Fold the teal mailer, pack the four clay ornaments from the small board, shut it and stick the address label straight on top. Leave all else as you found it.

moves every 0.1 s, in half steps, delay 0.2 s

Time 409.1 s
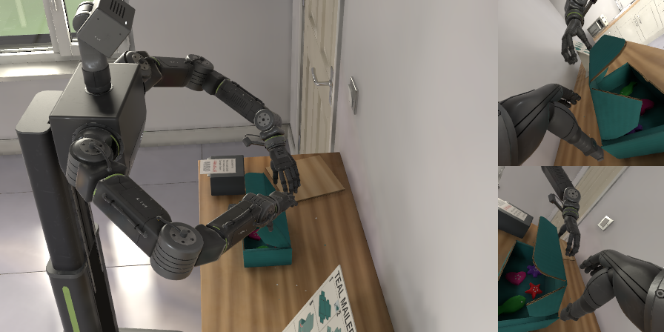C537 R517807598513595527547470583074t512496604i517583606m503582606r490583602l476583589e461753507 L523822643507596473467527590081t513510603i518411604m504410605r489410602l476412586e455768722

R474470555486536510500 L545506446518532512500
R473482558486536510500 L532504460513522509500
R472486560486536510500 L517500479507512504500
R470486563486536510500
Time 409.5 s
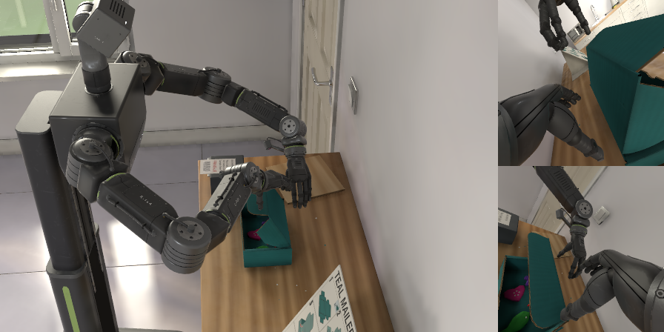C537 R512799609510598515567482572074t512496604i517583606m503582606r490583602l476583589e467754514 L532824633494598484485515598081t512510603i518411604m504410605r489410602l476412586e472770703

R468486563486534510500 L496496501
R474490547490524507500
hold
R493498506
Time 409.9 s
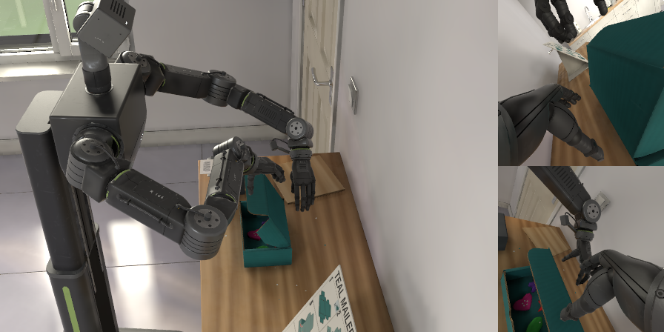C537 R507797619506600505581492558074t512496604i517583606m503582606r490583602l476583589e475756528 L532824633493599485487514598081t512510603i518411604m504410605r489410602l476412586e473770701

hold
hold
R508512506500500500500 L494526495
R517526514 L491556492e500520479
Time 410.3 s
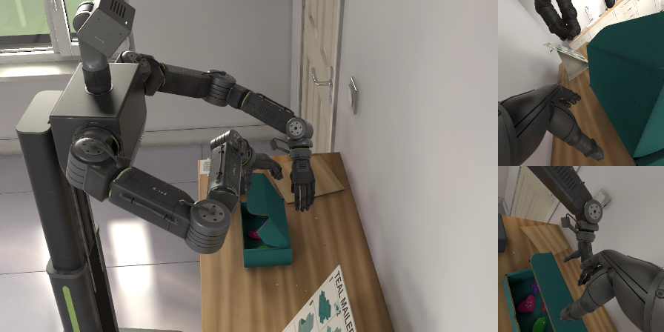C537 R506797620506600504582493556074t512496604i517583606m503582606r490583602l476583589e476756529 L532824632493599485487514598081t512510603i518411604m504410605r489410602l476412586e473770701

R514538513 L488582487
R500544506501500502500 L487586483
R477554498499500502500 L479568485
R455566496495500506500e488532503 L474542489
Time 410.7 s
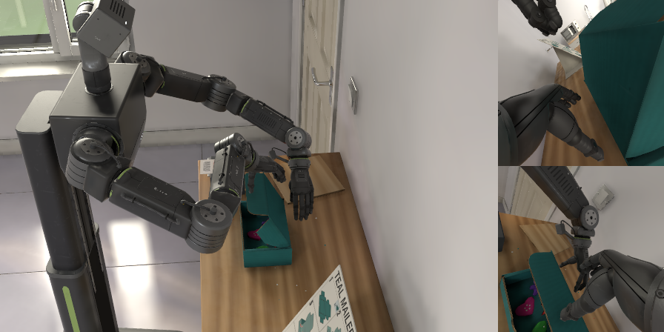C537 R509802622505600504582493556074t512496604i517583606m503582606r490583602l476583589e476760532 L531836631493599485487514598081t512510603i518411604m504410605r489410602l476412586e473775697

R447576497494500508500e487536504 L477518494
R449580498494500508500t501500500e485538506
R466570497501500502500e481540499
R482556497505500494500e479536493
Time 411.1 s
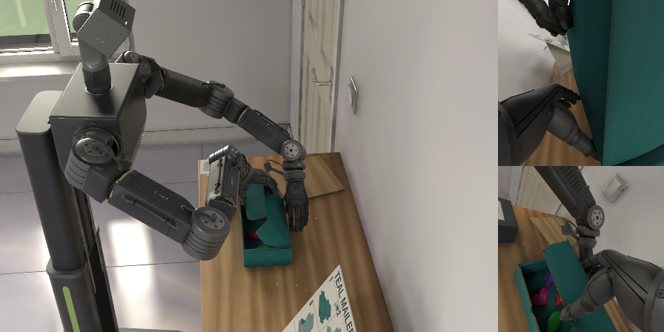C537 R501814622502600501582498556077t513494604i517585605m503582606r490583602l476583589e473766532 L528841629493599485487514598081t512510603i518411604m504410605r489410602l476412586e471778696

R497546497507500490500i501497500
R505540496508500485500t499503501
R508534498510500485500t498504501
R510528497510500485500t498505501
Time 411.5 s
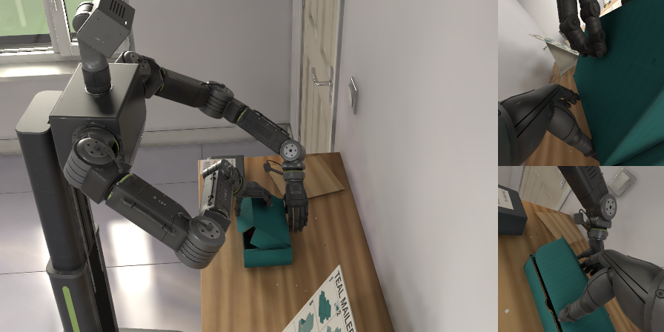C537 R500824621506600504582492556077t514493604i518583605m503582606r490583602l476583589e470772531 L528842629493599485487514598081t512510603i518411604m504410605r489410602l476412586e471778696

R512522497510500485500t498506501i500498500
R514520498509500487500t498507501
R518514499505500490500t497507501
R521512500503500495500i500498501
